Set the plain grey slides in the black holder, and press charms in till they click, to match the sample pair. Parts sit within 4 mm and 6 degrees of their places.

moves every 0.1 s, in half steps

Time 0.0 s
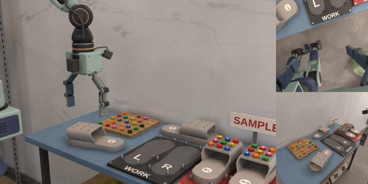C514 R461568480501600500575499434138e393442475

hold
B502498501
B508492502
B515484504
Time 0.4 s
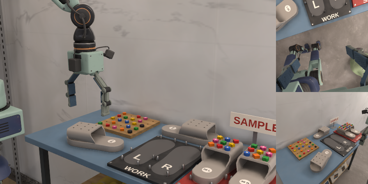C514 R464568480501600500575499434138e395442475

B522476505
B527471506
B530469507
B530469508
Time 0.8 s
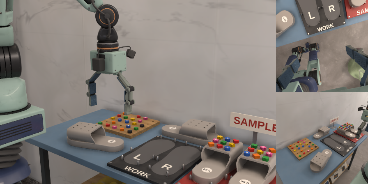C514 R481568483501600500577499436138e411442476

B528471508
B524475506
B519480504
B511488503
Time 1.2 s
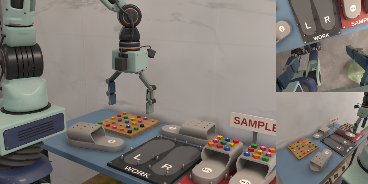C514 R495568485501600500578500437138e426442477

hold
hold
hold
hold
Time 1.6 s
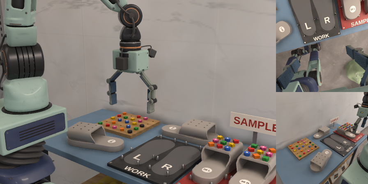C514 R495568485501600500578500437138e427442477

hold
hold
R513506516500508500476
R526512533498518501500
R542520549500526503500
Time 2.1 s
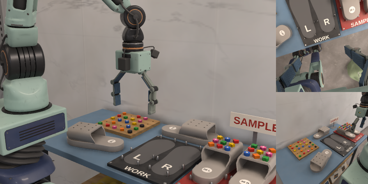C514 R498570489500600500574500432127e432443474

R553524563500534500500
R558528569500538500500
R559526570499538498500
R559526570500538497500
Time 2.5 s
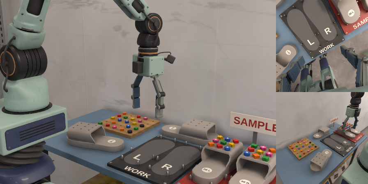C514 R510575503499600500553500415114e450450471

R559526570500538497500
R558526569500538497500e571538525
R556528570500538497500
R558528569500538497500
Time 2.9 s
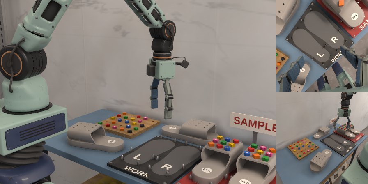C514 R521580516499600500530500405114e466458477

R558526569500536497500
R559526570500538497500
R558526569500538497500
R558526569500536497500
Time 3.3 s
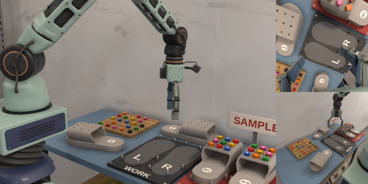C514 R535587533499600499498499400114e478468488

R558528569502536499500e545554549
R558528572502538499500e543560550
R558530569500538497500e537562555
R556530570500538497500
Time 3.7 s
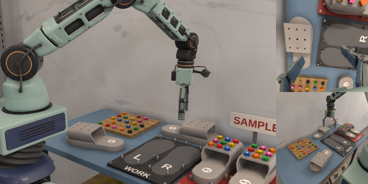C514 R547593548499600499471499404114e488481500

R555528569500536497500
R552526561500532497500
R544524552502528496500
R533520538502520496500
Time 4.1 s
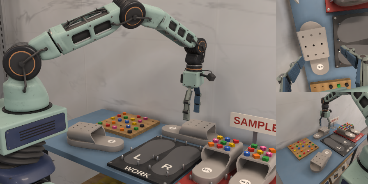C514 R557598560499600499450499413114e493497513

R520516525500512497500
R509508511502506499500
R504502502502502499500
hold
